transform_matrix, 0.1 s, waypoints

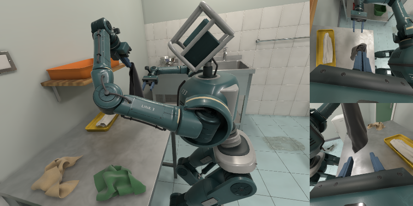R 408 -247 1000, 2 93 -37, 100 -1 2, 50. L 409 -31 1211, -10 -61 -79, -98 18 -1, 2. Base. Camera 64 645 1330, 29 -86 -42, -96 -27 -10
right matrix: -0.012 1.000 0.018 0.408 0.371 -0.013 0.929 -0.247 0.929 0.017 -0.370 1.000; gripper: 0.050
left matrix: -0.143 -0.985 -0.101 0.409 -0.776 0.175 -0.605 -0.031 0.614 -0.008 -0.789 1.211; gripper: 0.002
base: 0.000 0.000 0.000

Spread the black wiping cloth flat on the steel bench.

right matrix: -0.011 1.000 0.018 0.409 0.385 -0.012 0.923 -0.247 0.923 0.017 -0.385 0.999
left matrix: -0.142 -0.985 -0.100 0.409 -0.785 0.173 -0.595 -0.031 0.603 -0.006 -0.798 1.210; gripper: 0.001
